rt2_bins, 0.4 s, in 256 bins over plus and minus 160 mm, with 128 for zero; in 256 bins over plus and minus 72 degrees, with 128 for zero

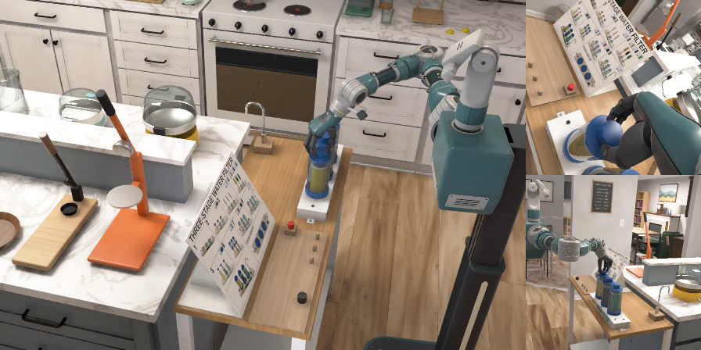R 430 -236 1080, 0 -1 -100, 88 48 -1, 34, tips 14 22 124, 24 71 125, 6 72 125, -10 42 56, -22 41 52. Base. Camera 415 1377 2185, 10 -79 -60, -99 -14 2

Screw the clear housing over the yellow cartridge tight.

0 129 128 128 129 128 62 203 128 128 128 128 128 128 128 128 128 128 128 128 128 129 127 128 128 128
